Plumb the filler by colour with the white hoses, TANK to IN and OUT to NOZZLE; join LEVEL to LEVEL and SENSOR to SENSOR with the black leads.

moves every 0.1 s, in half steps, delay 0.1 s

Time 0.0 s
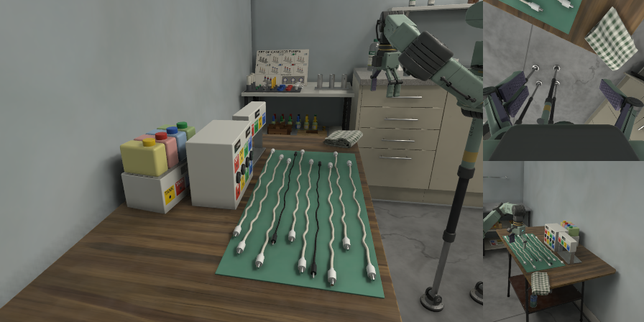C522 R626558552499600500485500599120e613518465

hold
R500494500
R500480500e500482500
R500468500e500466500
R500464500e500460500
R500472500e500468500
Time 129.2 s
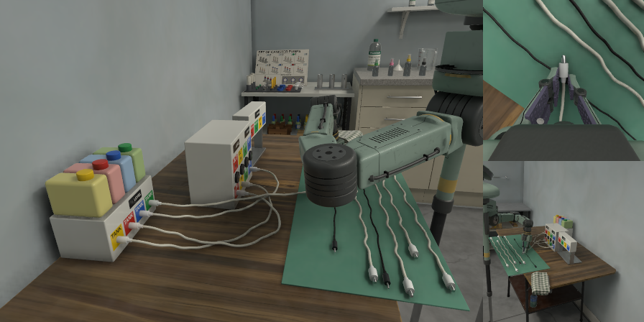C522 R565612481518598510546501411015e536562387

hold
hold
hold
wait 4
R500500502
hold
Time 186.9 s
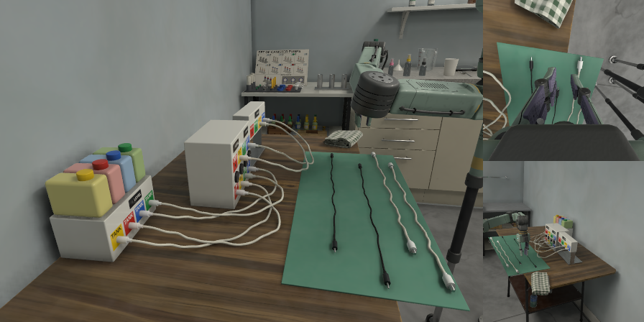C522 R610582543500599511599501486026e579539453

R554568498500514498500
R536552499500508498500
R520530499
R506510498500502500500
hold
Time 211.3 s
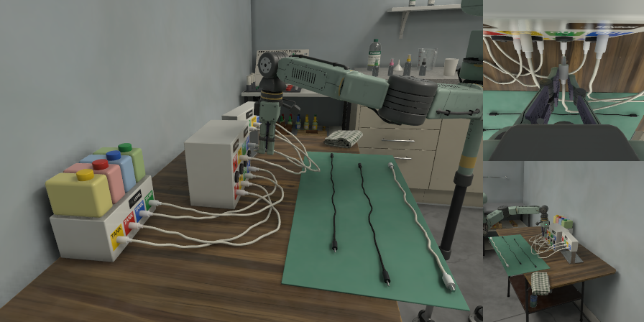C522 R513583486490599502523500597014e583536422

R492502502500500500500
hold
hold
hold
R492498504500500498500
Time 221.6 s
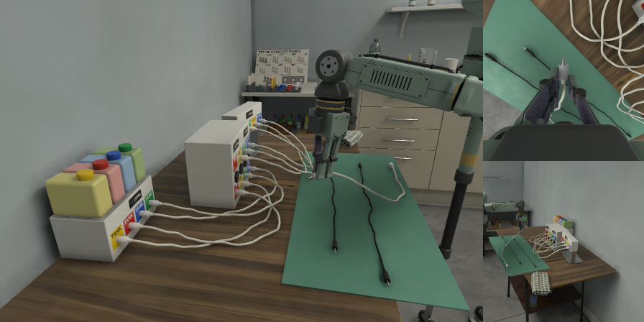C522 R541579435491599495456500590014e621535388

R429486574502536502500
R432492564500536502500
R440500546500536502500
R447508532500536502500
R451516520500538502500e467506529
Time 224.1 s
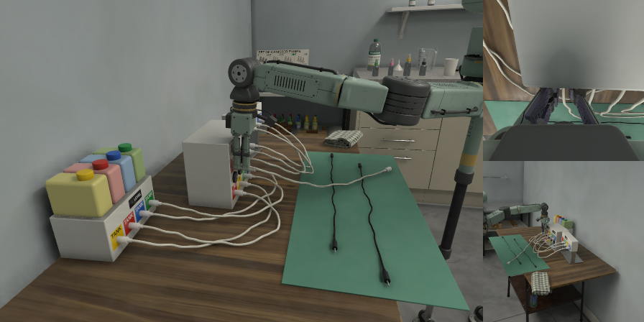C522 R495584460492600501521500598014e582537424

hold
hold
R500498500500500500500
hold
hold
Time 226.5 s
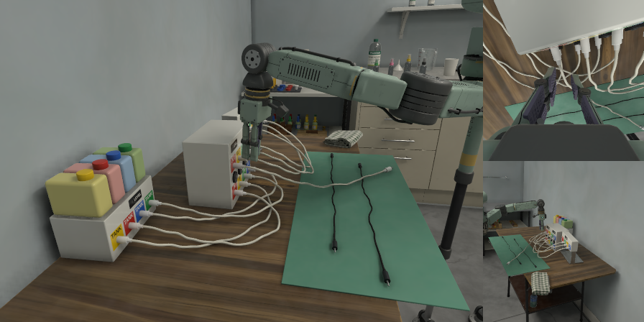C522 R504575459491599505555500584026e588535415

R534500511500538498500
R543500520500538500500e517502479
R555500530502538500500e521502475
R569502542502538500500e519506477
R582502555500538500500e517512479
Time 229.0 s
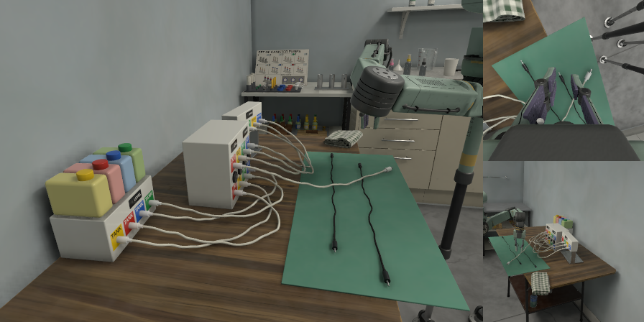C522 R611579530506600507576500435026e574534443

R588520563500532498500
R582534559500528500500
R578548555502522500500
R574558553502518498500
R561556544502514498500
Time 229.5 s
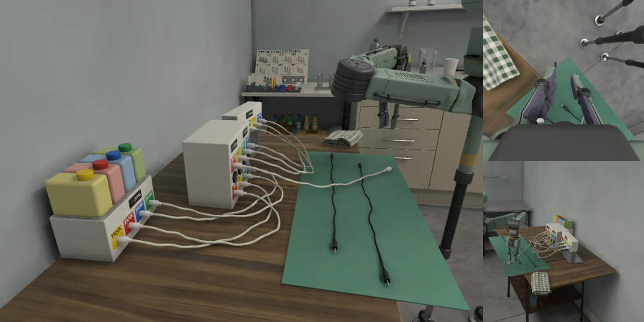C522 R634586546508600505555500417026e570533475

R545544532502510500500e510514564
R525526519502506500500e507502534
Re502500508
R500502500
hold
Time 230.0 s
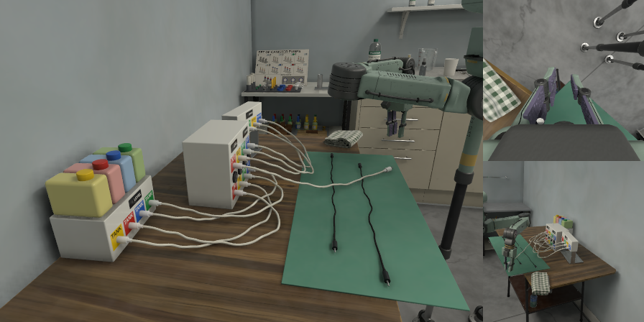C522 R644596554509599505548500412026e572536489

hold
B501502500
B505508500
B510515500
B514523500
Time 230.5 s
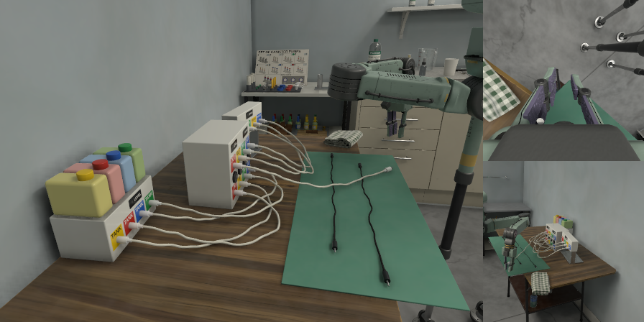C522 R644596552509599505548500412026e571536488

B518529500
B521533501
B523537501
B524539501
B524540500
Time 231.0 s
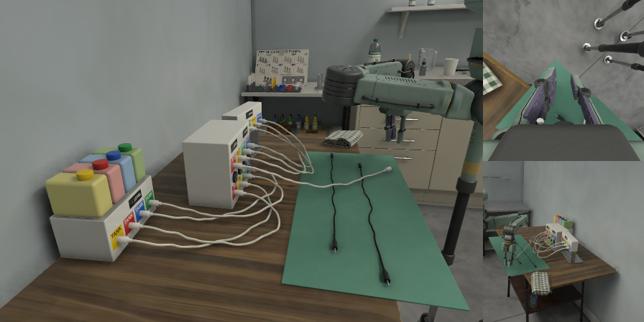C522 R635596535509599505548500412026e563536471

B523538500
B521534501
R500500502 B519530501
B515525500
B510517500
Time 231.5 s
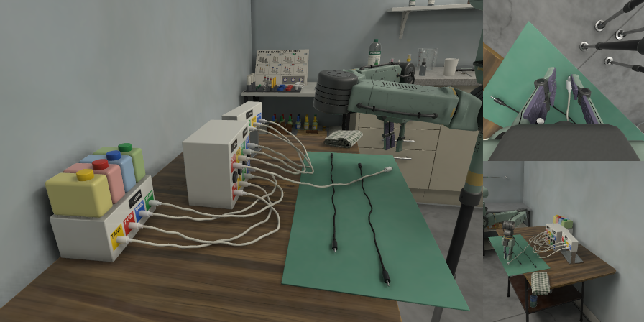C522 R624596513509599505548500413026e552536447

B506509500
hold
hold
hold
hold
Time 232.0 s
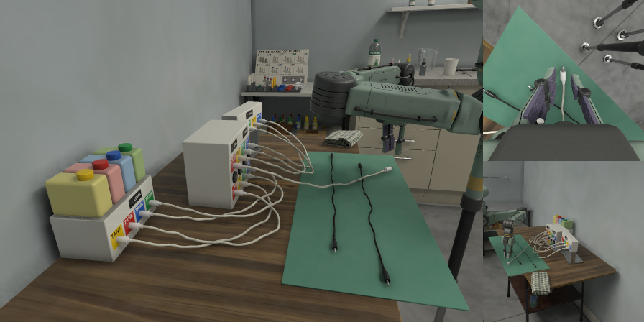C522 R622596509509599505548500413026e550536445

hold
R484526491500498500500
R471552485500496500500
R467562483500496500500
R473556485500496500500
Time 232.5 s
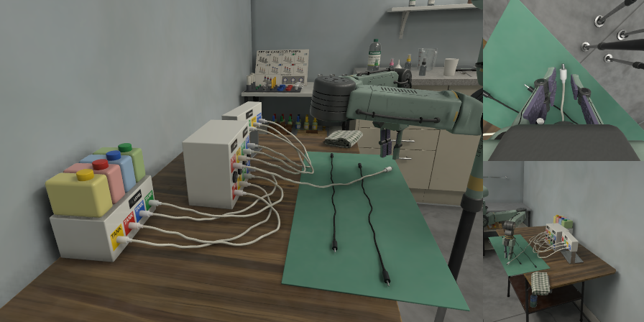C522 R619601508509599505550500413026e549539441

R482546489e495518476
R492534496500498500500
R498516500
hold
hold
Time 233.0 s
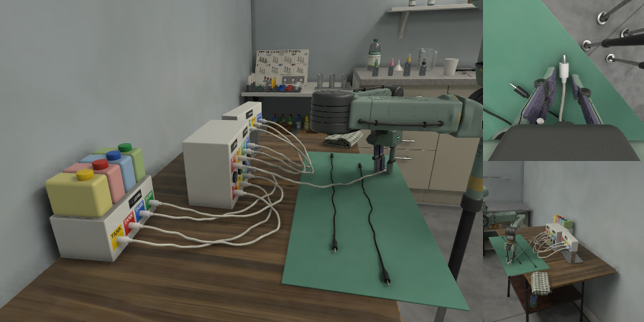C522 R615612506509599505552500414026e548544436

R500500500500500500474
hold
hold
hold
hold
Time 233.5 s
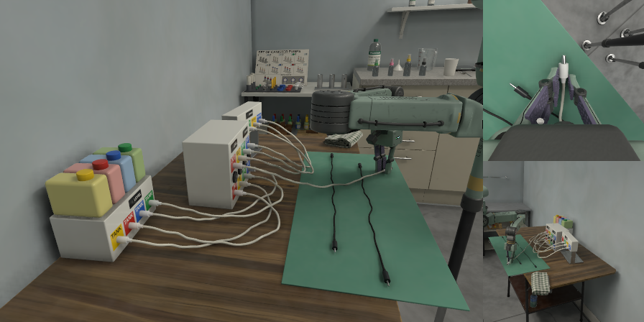C522 R615612506509599505552500414015e548544436

hold
hold
hold
R500484500
R500454500
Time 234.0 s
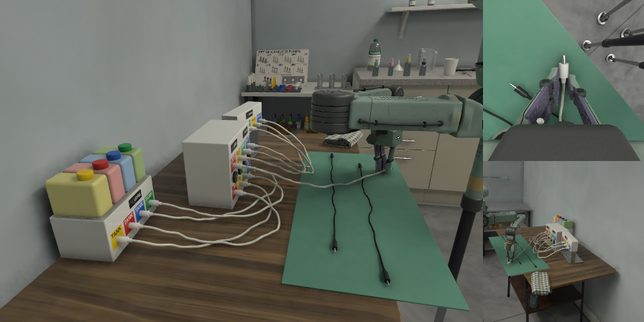C522 R615611506509599505552500414014e548544436

R494424500500496500500
R480408503500490500500e501452480
R460418505500482500500e501458468
R438446508498472500500e499470458
R422468509498464500500
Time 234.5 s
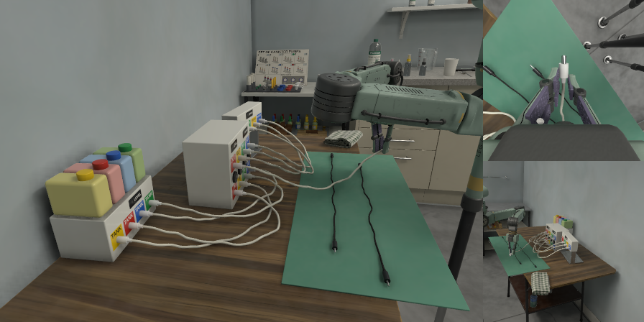C522 R609592506508599507560501420014e549536432

R420482509500462500500
R418486509500460500500
R420486509500460500500e503490466
R420486509500460502500e503486470
R420488509500462502500e503488474
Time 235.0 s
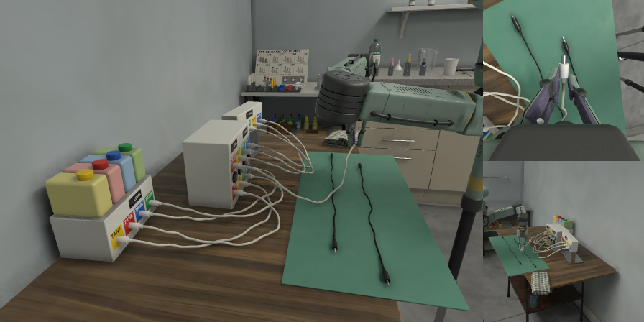C522 R588587509506599509585499447014e549533421

R420488509500462502500e503490480
R422488509500462502500e502492486
R422486509500462502500e502490488
R420486507500462500500e502490490
R420486507500462500500e502490494
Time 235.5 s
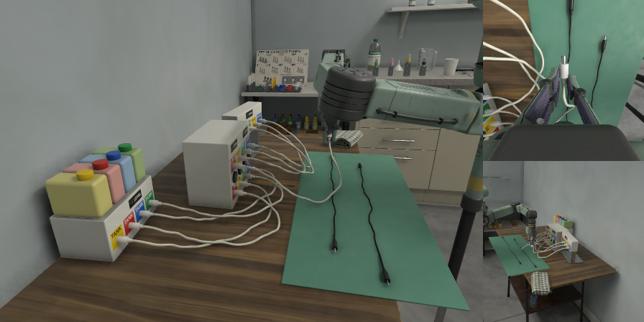C522 R566583511502599510598500480014e550530416

R422488509500462502500e502490502
R422488509500462502500e502488508
R422486509500462502500e502486510
R420486509500462500500e502488512
R420488509500462500500e501490516
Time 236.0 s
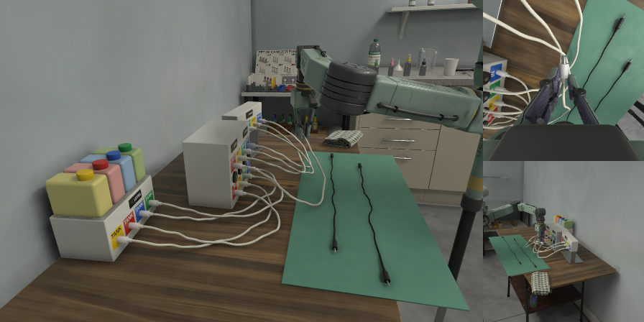C522 R544580513499599510599500516014e550528417

R422488509500464502500
R424488509500462502500
R432490508500462502500
R442492506500462502500
R452496506500462502500e501490522
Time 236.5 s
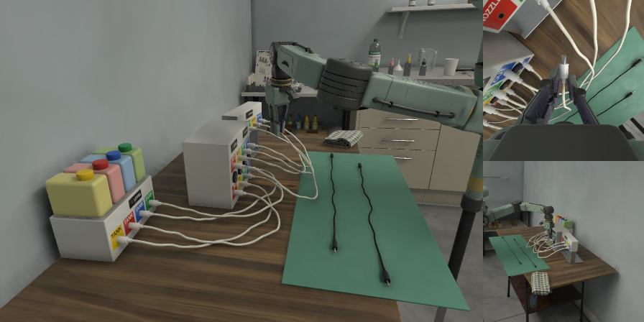C522 R524577516495599509587500549014e550526422

R462500507500462500500e503488518
R472502505500462500500
R480504503500462500500
R486504504500462502500
R492506502500464502500
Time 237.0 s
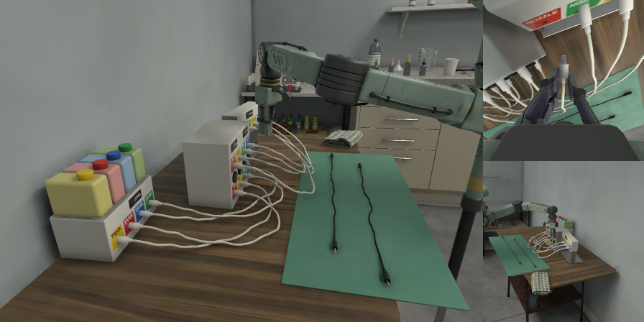C522 R516577517492599507564500577014e550525427

R488508504500464500500
R478512509500468500500
R469512515500478500500
R463510519500490500500e503502534
R470506513
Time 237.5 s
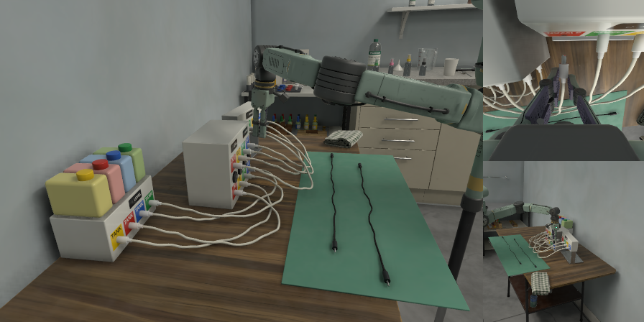C522 R510580519491599504541500591014e550526432

R484502505
R496500502
hold
hold
hold
R492500506500496500500
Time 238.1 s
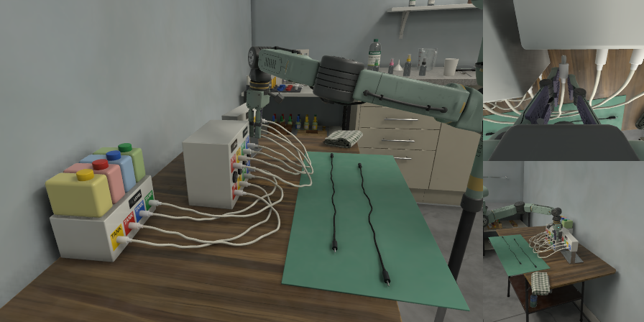C522 R507580521490599505541500591014e551526436

R486498510500494500500
R488500510
R492500506500498500500
R492500502
R490500502
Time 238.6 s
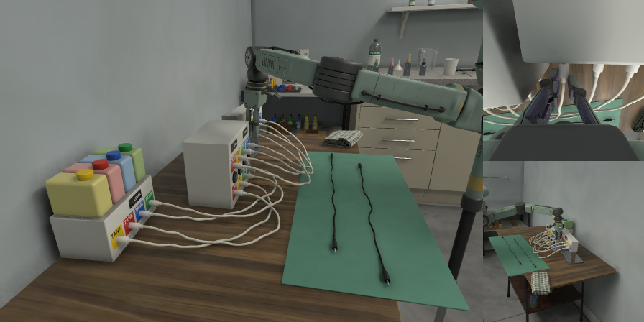C522 R505580522491599504538500592014e551527439

R490500504
R488500504
hold
hold
R494500500
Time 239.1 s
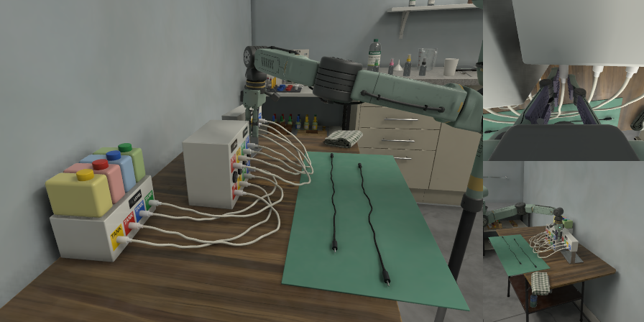C522 R505580523492600503538500592014e551527441

R500500498
R502498496
hold
R498498500
R494500502
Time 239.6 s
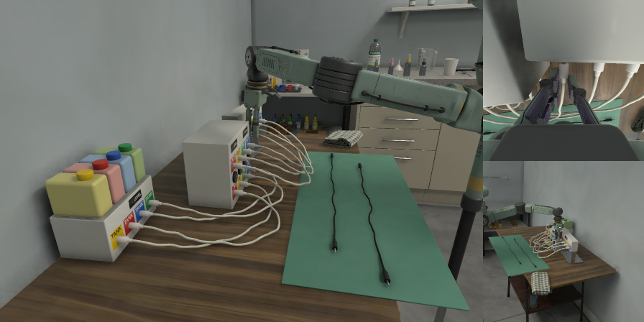C522 R505580522490599504538500592014e551527439

R494500502
R494500502
R494500502
hold
hold
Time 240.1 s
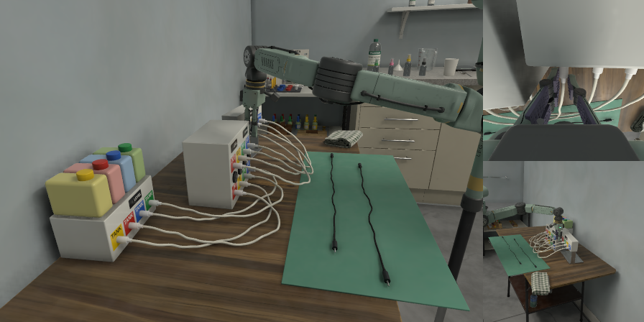C522 R504579523491599504538500592014e551527440

R498500500
R498500498500502500500
R496500500
R490500502
R470500511500502500500
R451500518500506502500
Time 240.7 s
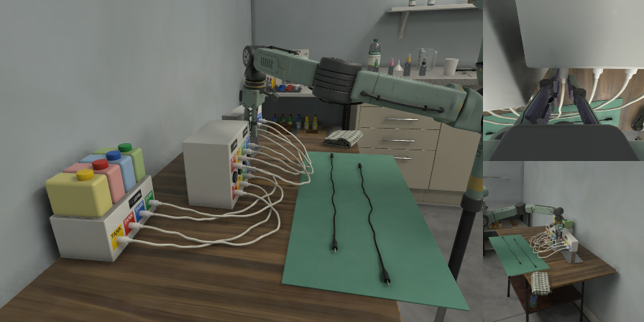C522 R503579523492600504539500592014e551527441

R468502511
R498502506
R514500502
R516500503
R516498503
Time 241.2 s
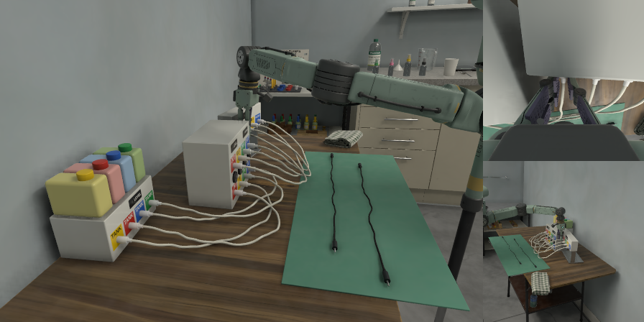C522 R498579523490599504541501591014e552528444

hold
hold
hold
hold
hold
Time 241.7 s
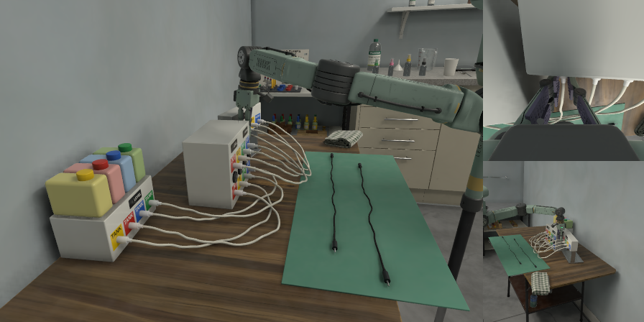C522 R498580523489599504541501591014e551528443

hold
R502498500500500500500
hold
hold
hold
R500500500
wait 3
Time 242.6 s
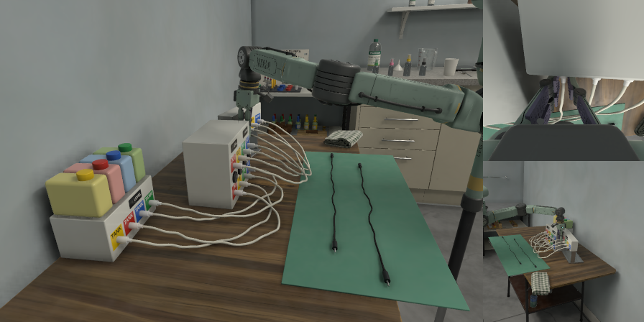C522 R498580523489599504541501591014e551528444

R500500500500500500510
hold
hold
hold
R500498500500500500497
R516480497500500496500
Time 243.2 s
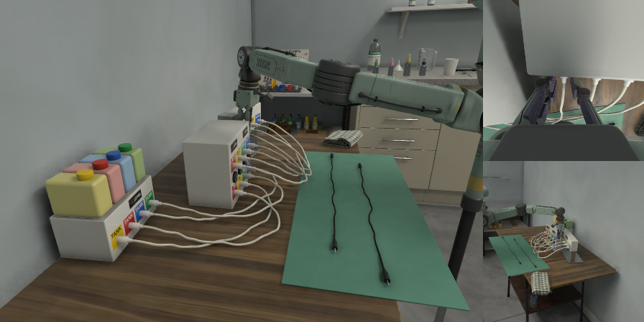C522 R498580523489599504541501591025e551528443

R536454493500498496500
R549452486500488498500
R551472478500474498500
R547492474500464498500e500478456
R545500472498462500500
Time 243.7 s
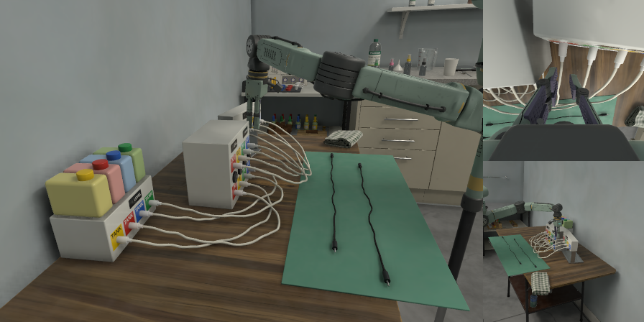C522 R507571520490599504532500595022e551524437

R545500466498462500500
R541502459500462498500
R538504443500462498500
R532504429500462498500e508482430
R529506413500462498500e513482416
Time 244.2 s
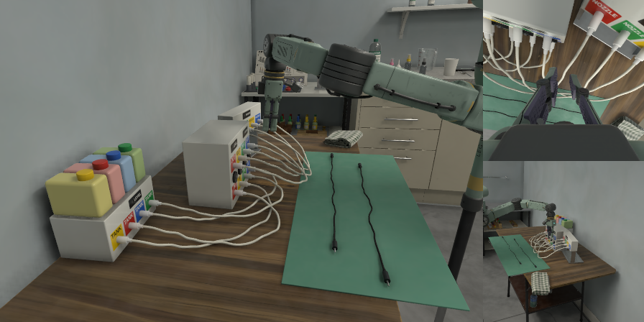C522 R520572508489599500493500600022e552518419

R525508403498462498500e517486411
R526508397498462498500e523488407
R526508393498462498500e529488405
R526508393500462498500e535492405
R524508395500462498500e531516407
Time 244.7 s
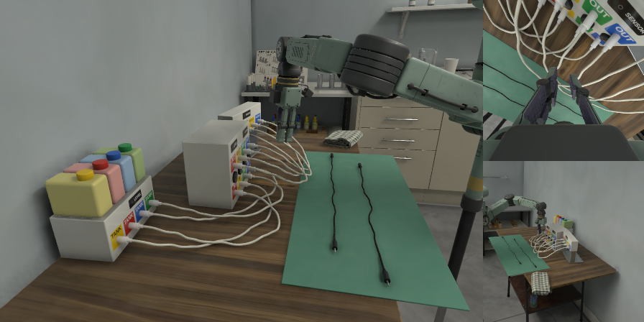C522 R526574484490599496462500593022e557515399

R524510397498464498500e531528411
R524510397498464498500
R524508395498462500500
R524508393498462500500
R524508397500464498500e567498424
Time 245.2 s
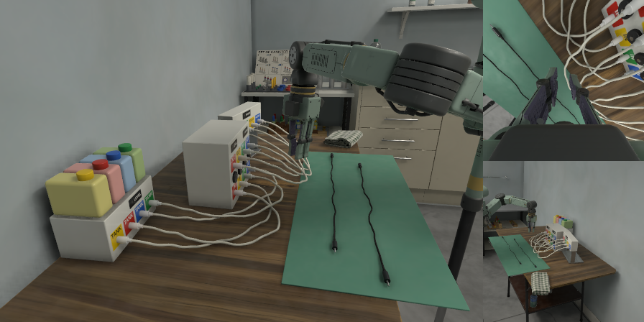C522 R533576455492599493432500574022e569519374

R524508397500462498500
R526508397498462500500
R526510397498464500500
R524520397500464498500e580508443
R523532405500468498500e578512449
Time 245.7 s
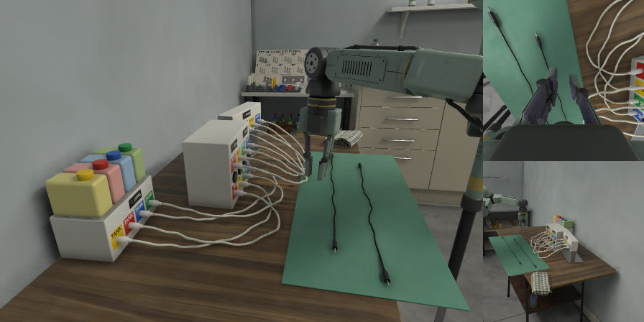C522 R540579427495599491411499546022e589520354

R521548413498474500500e570520456
R519566421498480500500
R514564440498488500500
R509548460500492500500
R505526478
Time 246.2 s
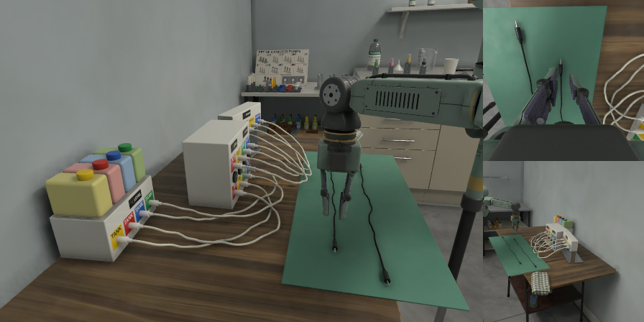C522 R545592405497599490403500525022e607527343

R502510490
hold
hold
R503524518
R507550534
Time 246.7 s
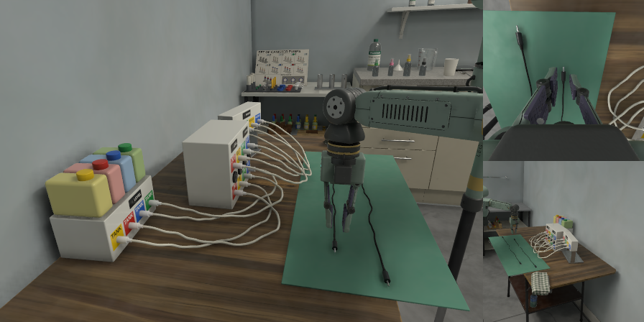C522 R546596402497599490403500524022e608530342

R509560538e468520509
R507558532
R505546518500502500500
R502532508
R500518502
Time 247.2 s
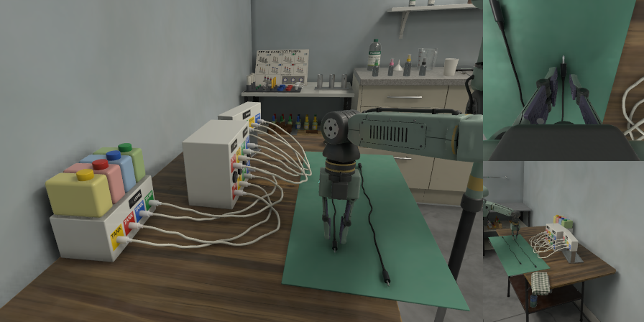C522 R548610410498599490403500524022e602535343

R500506500
hold
R500500500500500500478
hold
hold
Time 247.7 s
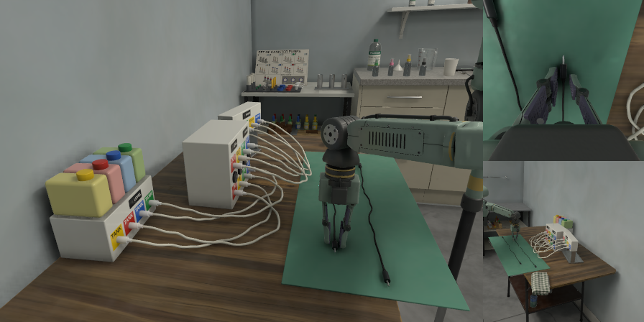C522 R548612410497599490403500525016e601536343

hold
hold
hold
hold
hold
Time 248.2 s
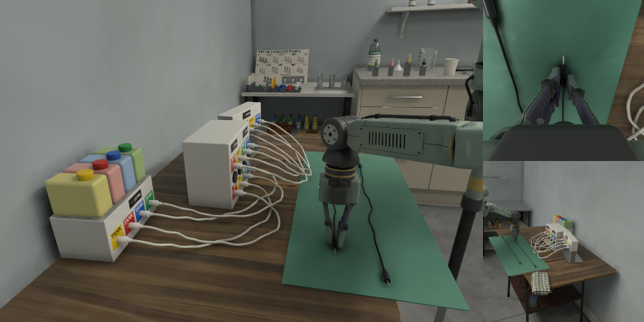C522 R548612410497599490403500525011e601536343

R500484500
R500454500
R500424500e510460502
R500406500e512448504
R496402514500506500500e500450512
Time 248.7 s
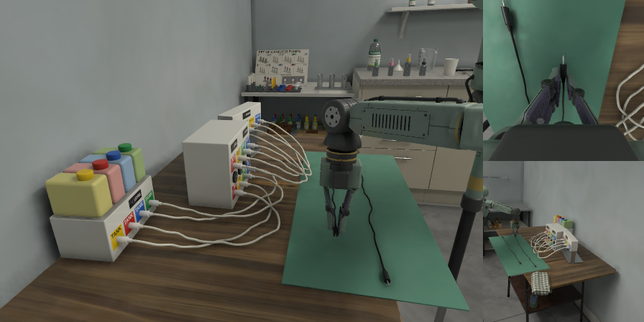C522 R548600410497599490403500525011e603531343

R487408536500516500500e475456523
R480426559500526498500
R473452573500532498500
R471468583500536500500
R469474585500538502500
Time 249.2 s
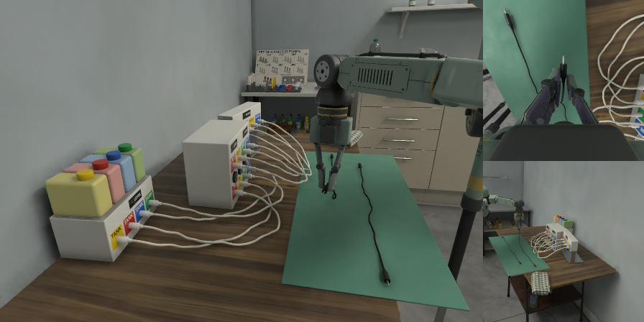C522 R543581423496599491410500544011e595521350

R471476583500538502500e434488556
R471476583500538500500e438488558
R471476583502536500500e442490560
R471476585502538500500
R471478583502536502500
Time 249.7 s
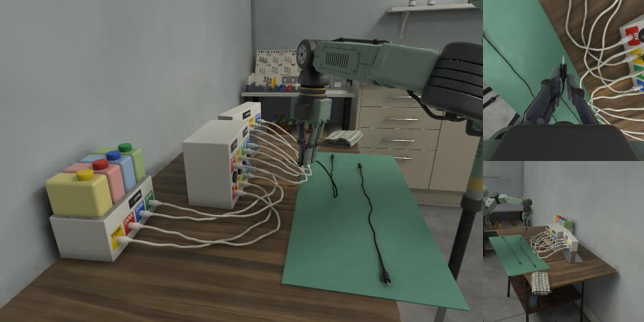C522 R535573448493599493434501575011e573518369

R471478581500536502500
R471476583500538500500
R471476583500538500500e460494571
R471476583502536502500e466492571
R471476583502536502500e467496573
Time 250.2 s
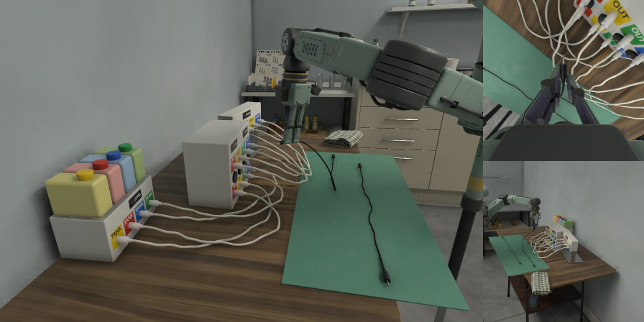C522 R528568468491599495460501591011e563518384

R471480577502538500500e472500569
R476488565500538500500
R478496547502536502500
R483502531502536502500
R485510518502538502500
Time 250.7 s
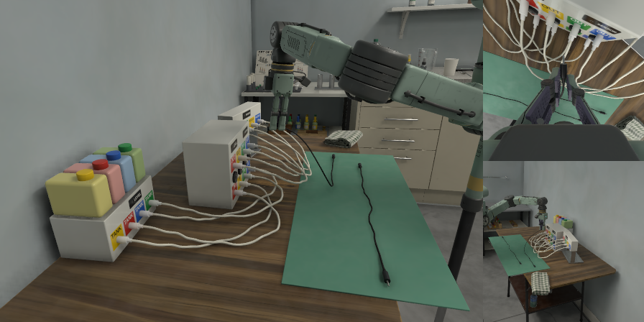C522 R521564486490599499493500600011e556518401

R488514510500538502500
R484518507500534500500
R474518507500528500500e494514508
R466518509500520500500e494510514
R462516509e493508518
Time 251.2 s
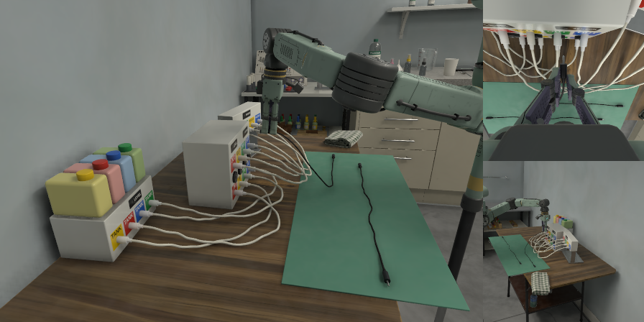C522 R515568488490599502524500597011e554523403

R468512509
hold
R496500500
hold
hold
